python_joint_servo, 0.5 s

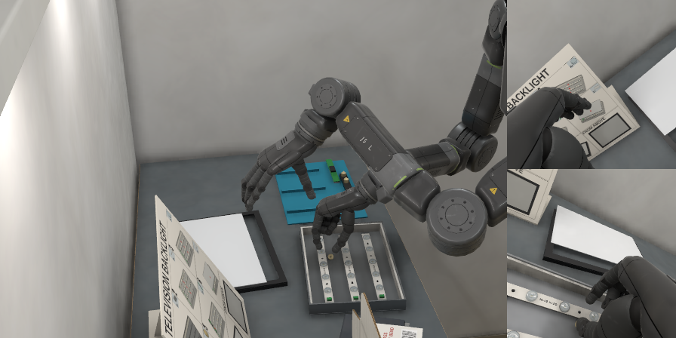R joints 8 13 -38 108 -20 -71 60, 441 -78 842, 22 11 -97, 95 -24 19, 9, tips 15 30 124, 15 64 125, 7 44 74, -10 40 66, -21 39 60. L joints 58 15 -47 94 26 -97 47, 553 65 1053, 0 0 -100, -100 0 0, 96, tips 15 12 123, 21 -106 124, 4 -106 125, -13 -107 122, -28 -104 102. Torso joints 383. Base. Camera 685 1439 1827, -5 -89 -46, -99 9 -5
right.servo_j([0.138, 0.222, -0.671, 1.879, -0.348, -1.240, 1.043])
right.gripper.move(0.009)
right.move_thumb(0.015, 0.030, 0.124)
right.move_index(0.015, 0.064, 0.125)
right.move_middle(0.007, 0.044, 0.074)
right.move_ring(-0.010, 0.040, 0.066)
right.move_little(-0.021, 0.039, 0.060)
left.servo_j([1.013, 0.263, -0.825, 1.633, 0.446, -1.693, 0.817])
left.gripper.move(0.096)
left.move_thumb(0.015, 0.012, 0.123)
left.move_index(0.021, -0.106, 0.124)
left.move_middle(0.004, -0.106, 0.125)
left.move_ring(-0.013, -0.107, 0.122)
left.move_little(-0.028, -0.104, 0.102)
torso.move(0.383)
base.move(0.000, 0.000, 0.000)

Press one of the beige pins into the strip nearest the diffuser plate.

right.servo_j([0.052, 0.223, -0.673, 1.853, -0.496, -1.116, 1.222])
right.move_index(0.015, 0.064, 0.126)
right.move_little(-0.021, 0.039, 0.059)
